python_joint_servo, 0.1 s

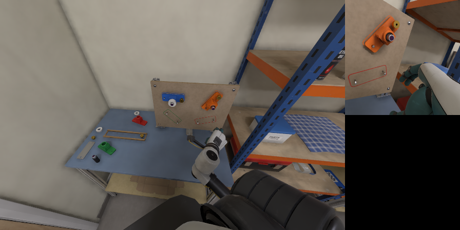R joints -29 22 130 -51 -79 100, 296 -429 1026, 48 -41 -78, 11 -85 52, 62, tips 15 8 124, 24 85 125, 6 85 125, -10 40 66, -21 39 59. Torso joints 434. Base. Head -30 42. Camera 62 -46 1544, 64 -37 -67, -50 -87 0
arm.servo_j([-0.514, 0.386, 2.275, -0.882, -1.387, 1.742])
arm.gripper.move(0.062)
arm.move_thumb(0.015, 0.008, 0.124)
arm.move_index(0.024, 0.085, 0.125)
arm.move_middle(0.006, 0.085, 0.125)
arm.move_ring(-0.010, 0.040, 0.066)
arm.move_little(-0.021, 0.039, 0.059)
torso.move(0.434)
base.move(0.000, 0.000, 0.000)
head.move(-0.521, 0.732)

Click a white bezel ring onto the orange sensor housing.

arm.servo_j([-0.448, 0.378, 2.256, -0.720, -1.483, 1.633])
